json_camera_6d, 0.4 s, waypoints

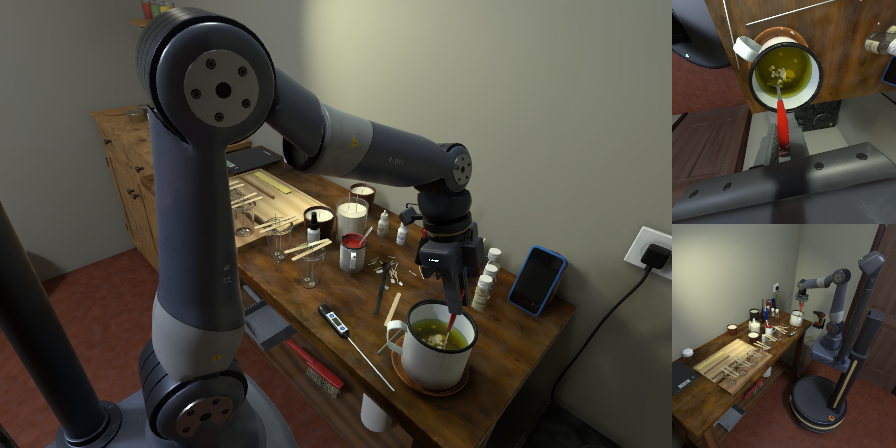R 197 126 609, 23 91 34, 61 -40 68, 15. Base. Camera 618, 4 -84 -54
{"arm": {"position": [0.197, 0.126, 0.609], "rotation": [-0.758, -0.054, 0.650, 0.612, -0.404, 0.680], "gripper": 0.015}, "base": [0.000, 0.000, 0.000]}

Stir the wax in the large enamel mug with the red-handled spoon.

{"arm": {"position": [0.196, 0.095, 0.657], "rotation": [-0.758, -0.048, 0.651, 0.611, -0.404, 0.681], "gripper": 0.008}, "base": [0.000, 0.000, 0.000]}
